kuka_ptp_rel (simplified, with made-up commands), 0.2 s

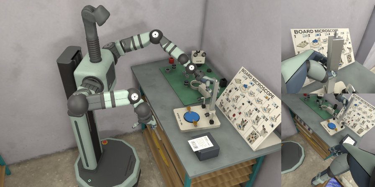R joints 162 57 27 107 64 -49 -75, 379 -307 253, -48 5 -88, 71 60 -35, 81, tips 13 -10 103, 18 89 104, 3 90 105, -11 90 102. L joints 111 21 43 72 6 7 14, 729 79 193, 32 -72 -61, -92 -39 -3, 19, tips 13 -22 104, 17 -54 105, 4 -54 106, -10 -52 101. Torso joints 705. Base. Camera 589 -1182 1209, -18 75 -64, 98 21 -4

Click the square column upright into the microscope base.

R: PTP_REL {A1 -0.08, A2 -0.04, A3 0.01, A4 -0.07, A5 -0.04, A6 -0.02, A7 -0.01}
L: PTP_REL {A1 -0.23, A2 -0.05, A3 -0.05, A4 -0.11, A5 -0.15, A6 0.08, A7 -0.05}
L: GRIP(4.1)
